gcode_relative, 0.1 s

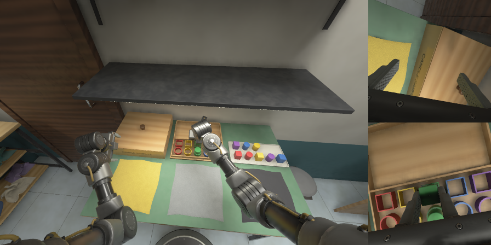R 628 -84 857, 41 -3 -91, -8 -100 0, 32. L 540 355 902, 48 0 -88, 88 0 48, 110. Base. Head 0 46. Camera 131 0 1515, 70 0 -72, 0 -100 0

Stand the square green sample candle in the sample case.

T1 G91 G1 X0.0 Y-0.5 Z-1.7 A0.0 B0.0 C0.0 S27.4
